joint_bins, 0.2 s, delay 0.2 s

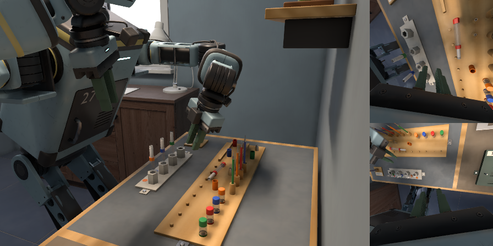R joints 120 72 -63 129 -64 99 -132, 357 -279 283, 0 25 -97, 24 -94 -24, 26. L joints 117 6 -96 79 110 -93 130, 439 -21 106, -38 4 -92, 78 -53 -35, 20. Torso joints 384. Base. Camera 742 -757 414, -39 87 -30, 92 40 -2

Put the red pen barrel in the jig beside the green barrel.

128 128 128 128 128 128 128 60 134 105 106 114 109 121 164 47 128 128 128 128
